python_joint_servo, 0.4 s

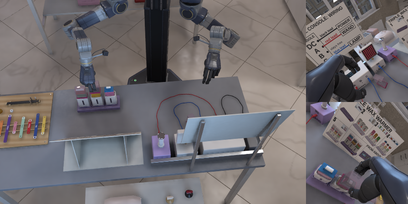R joints 51 77 -65 87 65 -85 16, 560 -268 207, -12 -4 -99, 97 20 -13, 31, tips 15 22 124, 24 67 125, 7 68 126, -10 42 56, -22 41 51. L joints 75 62 -53 115 58 -80 24, 494 319 274, 30 -13 -94, -95 -5 -30, 48, tips 15 -15 125, 23 -78 125, 6 -78 126, -10 -40 66, -21 -39 60. Torso joints 557. Base. Camera 1499 183 1520, -55 -8 -83, -12 99 -1
right.servo_j([0.896, 1.346, -1.132, 1.520, 1.135, -1.488, 0.277])
right.gripper.move(0.031)
right.move_thumb(0.015, 0.022, 0.124)
right.move_index(0.024, 0.067, 0.125)
right.move_middle(0.007, 0.068, 0.126)
right.move_ring(-0.010, 0.042, 0.056)
right.move_little(-0.022, 0.041, 0.051)
left.servo_j([1.303, 1.076, -0.920, 2.016, 1.013, -1.397, 0.419])
left.gripper.move(0.048)
left.move_thumb(0.015, -0.015, 0.125)
left.move_index(0.023, -0.078, 0.125)
left.move_middle(0.006, -0.078, 0.126)
left.move_ring(-0.010, -0.040, 0.066)
left.move_little(-0.021, -0.039, 0.060)
torso.move(0.557)
base.move(0.000, 0.000, 0.000)

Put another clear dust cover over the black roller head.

right.servo_j([0.914, 1.298, -1.187, 1.529, 1.101, -1.430, 0.277])
right.gripper.move(0.016)
right.move_thumb(0.016, 0.036, 0.122)
right.move_index(0.023, 0.059, 0.123)
right.move_middle(0.006, 0.060, 0.123)
right.move_ring(-0.010, 0.042, 0.057)
right.move_little(-0.021, 0.041, 0.052)
left.move_thumb(0.015, -0.014, 0.125)
left.move_index(0.023, -0.078, 0.126)
left.move_middle(0.006, -0.078, 0.125)
